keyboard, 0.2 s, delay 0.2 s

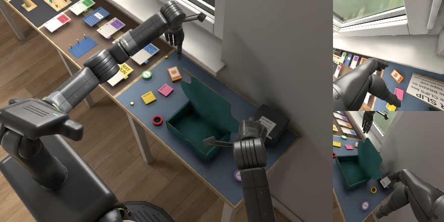R 150 914 448, 2 100 9, 27 -9 96, 96, tips 15 -12 123, 21 106 124, 4 106 125, -13 107 122, -28 104 102. L -42 996 917, -1 95 -32, 4 -32 -95, 96, tips 15 12 123, 21 -106 124, 4 -106 125, -13 -107 122, -28 -104 102. Base. Camera 2007, -8 84 53, 100 9 0

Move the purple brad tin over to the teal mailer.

R> d1 f20 s1 k1 e3 j1 thumb 0 4 1 index 0 -4 1 middle 0 -4 0 ring 0 -4 0 little 0 -3 2 L> a3 f8 i1 e5 l1 thumb 0 -4 1 index 0 4 1 middle 0 4 0 ring 0 5 0 little 0 3 2
